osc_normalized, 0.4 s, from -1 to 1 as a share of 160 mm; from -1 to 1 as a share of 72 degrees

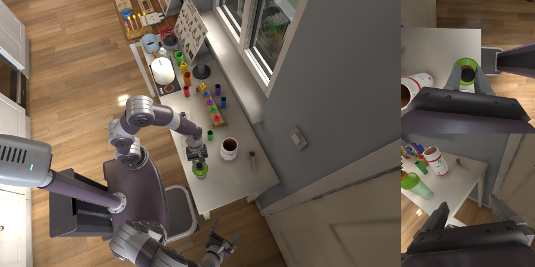R 378 -249 189, 61 54 -58, 66 -75 0, 94. L 347 56 201, -5 -42 -91, -99 13 0, 32. Base. Camera 307 -255 1228, 9 42 -90, 95 -30 -5

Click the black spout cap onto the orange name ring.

[-0.006, 0.000, 0.003, 0.000, 0.000, 0.000, -1.00, -0.009, -0.010, -0.097, 0.000, 0.000, 0.000, 0.53, 0.000, 0.000, 0.000]
